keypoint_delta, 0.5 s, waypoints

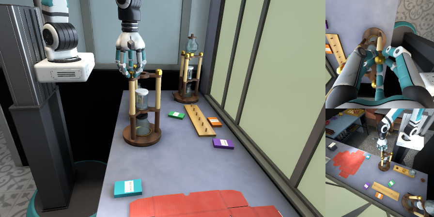R -114 197 720, 0 100 1, -72 0 69, 27, tips 0 -20 147, 22 -7 146, 13 18 147, -13 18 147, -20 -6 147. Base. Camera 531, 2 43 90, 100 -4 0

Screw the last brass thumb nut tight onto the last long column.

R500500499466501507533501497t500514494i486505494m492488493r509487493l517506492 B500500500
